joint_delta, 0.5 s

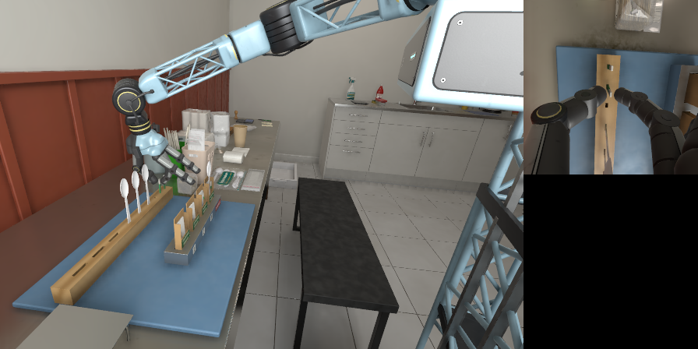R joints 39 95 64 75 79 -75 25, 819 -137 108, -2 -28 -96, -95 -29 10, 9, tips 0 -18 176, 30 124 157, 0 15 178, -30 125 157. Torso joints 785. Base. Camera 200 513 482, 34 -86 -37, -92 -39 7

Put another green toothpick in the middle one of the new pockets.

R500500499501498502501491t500507500i500500500m500492500r500500500 B500500500
